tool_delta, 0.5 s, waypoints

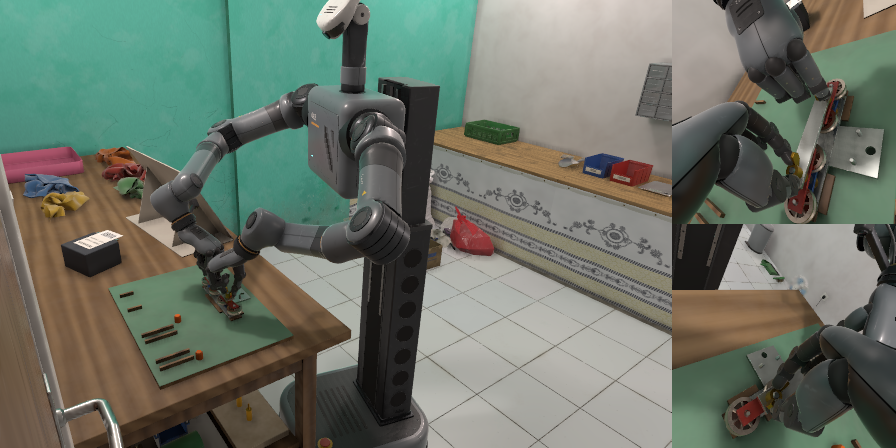R -317 655 1154, -1 100 0, 90 1 -43, 1, tips 15 34 122, 25 59 124, 6 44 68, -13 41 61. L -254 656 1061, 0 100 -1, 99 0 -14, 2, tips 18 -33 123, 25 -59 124, 6 -44 68, -13 -41 61. Base. Camera 1511, 1 40 92, 100 -3 0

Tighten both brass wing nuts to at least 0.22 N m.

R501498500500500569499t503504500i500497499m500500499r500501500 L500496500500500564498t499495499i500504500m500499495r500499497
